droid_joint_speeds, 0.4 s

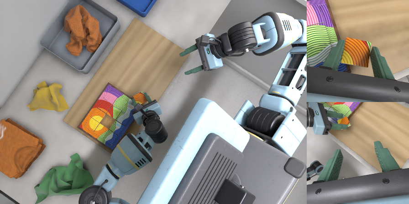R joints 153 87 -94 133 -69 63 -2, 426 -272 246, 45 54 -71, 77 -64 0, 60. L joints 122 13 -99 115 -141 74 86, 503 -76 73, 64 -33 -69, -46 -89 0, 49. Torso joints 317. Base. Camera 417 -47 993, 3 -6 -100, -82 -58 1

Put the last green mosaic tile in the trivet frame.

[0.00, 0.00, 0.00, 0.00, 0.00, 0.00, 0.00, 0.45, 0.10, 0.63, -0.08, 0.09, 0.34, -0.90, -1.00, 0.59, 0.000, 0.000, 0.000, 0.000]
